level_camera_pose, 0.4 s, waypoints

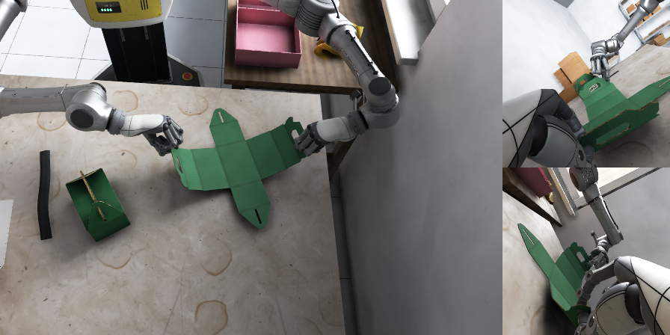R -119 874 523, 52 78 -35, 85 -44 29, 0, tips 19 45 122, 29 57 124, 7 47 75, -11 44 66. L 220 873 545, -42 90 -14, 84 44 30, 0, tips 19 -44 121, 19 -57 123, 7 -47 76, -11 -44 67. Base. Camera 944, 8 87 48, 100 -9 0
R470718381552578465585456529000t500500500i500500500m500500500r500500500 L555718386458590486584544530000t500500500i500500500m500500500r500500500 B500500500

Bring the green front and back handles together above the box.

R474713382551578465586457529000t503514494i494487491m500500495r500501495 L551715385458590486585544530000t501487495i503512493m500500495r500499495
